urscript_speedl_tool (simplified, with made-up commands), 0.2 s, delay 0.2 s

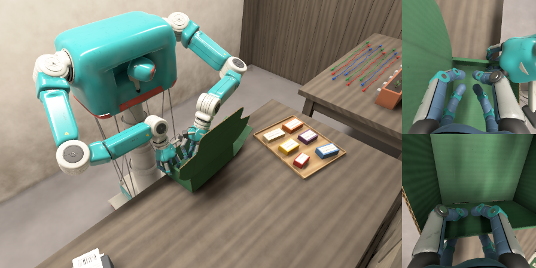R -134 845 711, 18 97 -17, 2 -18 -98, 10, tips 0 -12 118, 13 0 120, 0 12 119, -12 0 118. L -50 756 699, -32 86 -39, -93 -36 -3, 21, tips 0 17 123, 18 0 123, 0 -17 123, -19 0 123. Base. Camera 1676, -1 67 74, 100 2 0

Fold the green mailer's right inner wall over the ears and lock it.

right: speedl(in_tool([0.000, 0.000, 0.000, 0.00, 0.00, 0.00]), a=5)
right: rq_move(254)
right: set_thumb([0.000, 0.000, 0.000])
right: set_index([0.000, 0.000, 0.000])
right: set_middle([0.000, 0.000, 0.000])
right: set_ring([0.000, 0.000, 0.000])
left: speedl(in_tool([0.029, 0.027, 0.079, 0.00, 0.00, 0.00]), a=5)
left: rq_move(255)
left: set_thumb([0.000, -0.073, -0.048])
left: set_index([-0.106, 0.000, -0.069])
left: set_middle([0.000, 0.111, -0.067])
left: set_ring([0.111, 0.000, -0.070])
set_base([0.000, 0.000, 0.00])
